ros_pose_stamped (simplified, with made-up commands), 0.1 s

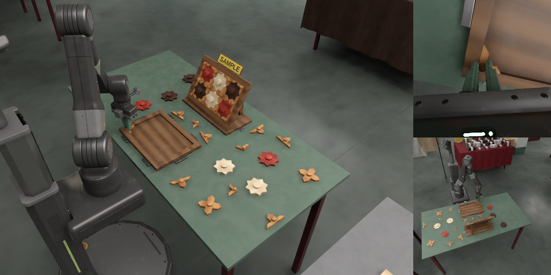R 290 221 32, 0 -1 -100, 34 -94 0, 10. Base. Camera -176 -945 1061, 46 58 -67, 79 -62 0
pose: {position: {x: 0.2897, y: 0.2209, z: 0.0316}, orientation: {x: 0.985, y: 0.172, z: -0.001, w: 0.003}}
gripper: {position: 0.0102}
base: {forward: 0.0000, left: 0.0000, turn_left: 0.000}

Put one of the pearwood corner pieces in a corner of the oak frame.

pose: {position: {x: 0.2898, y: 0.2214, z: 0.0317}, orientation: {x: 0.985, y: 0.172, z: -0.001, w: 0.001}}
gripper: {position: 0.0222}
